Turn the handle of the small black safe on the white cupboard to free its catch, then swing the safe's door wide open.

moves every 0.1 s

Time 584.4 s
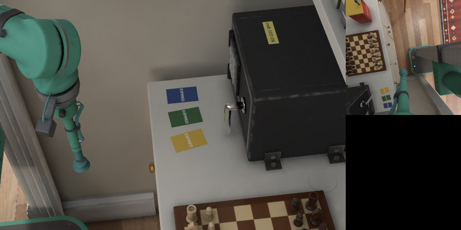C550 R445723409500600500400500490040e357636448

R500499501
R504501503499498498500
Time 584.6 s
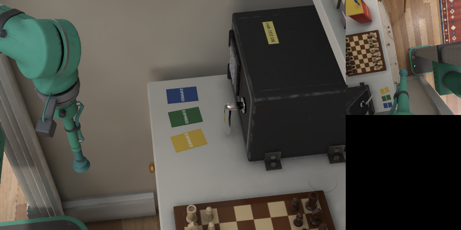C550 R445723409500600500401500490040e357636448

R511504506498495495500
R519508511496492492500
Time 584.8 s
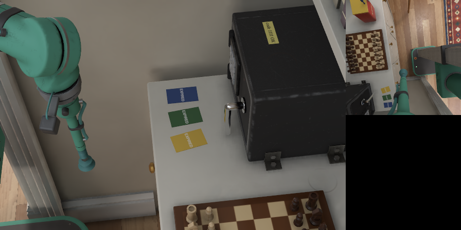C550 R448724411505600498401505485040e357636449

R525512515495490490500
R529514517494489488500
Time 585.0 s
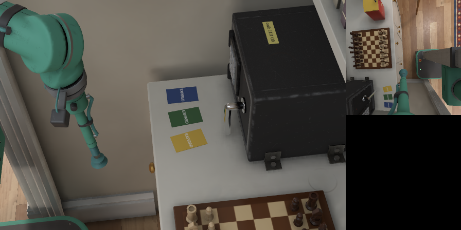C550 R452726413511599496403510479040e355636450

R530515517494488486500
R530515518494488485500
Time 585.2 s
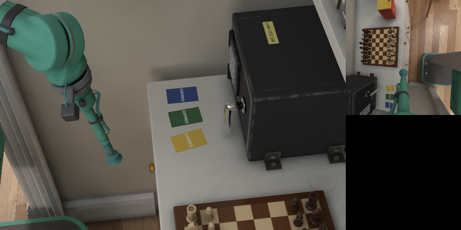C550 R461731418524597492408520467040e353636451

R530516518494489485500
R531516519494490485500
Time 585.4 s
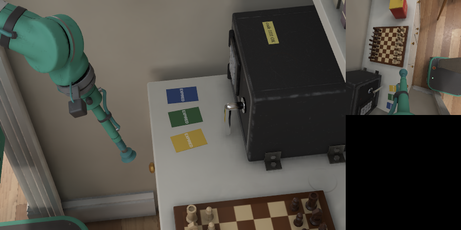C550 R465734422532594491412526461040e351637452

R531517520495490485500
R530518520495490484500
